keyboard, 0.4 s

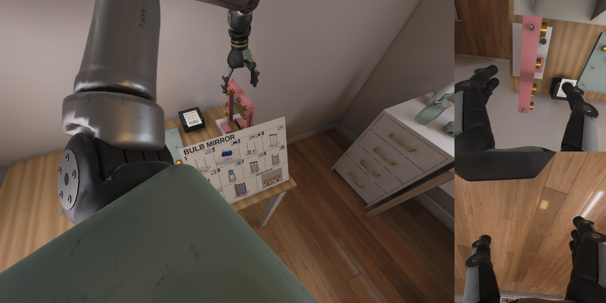R 260 1116 -313, 8 99 -9, 73 1 69, 126, tips 0 -79 143, 23 77 145, 0 78 144, -23 78 145. L 49 412 661, 4 100 2, -91 5 -42, 110, tips 0 66 145, 23 -62 147, 0 -62 147, -23 -101 130. Base. Head 49 53. Camera 1486, 0 80 60, 100 0 0

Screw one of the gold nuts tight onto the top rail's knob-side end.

L> a93 r3 s31 k1 q13 l3 x27 thumb 0 -8 0 index 0 14 0 middle 0 14 0
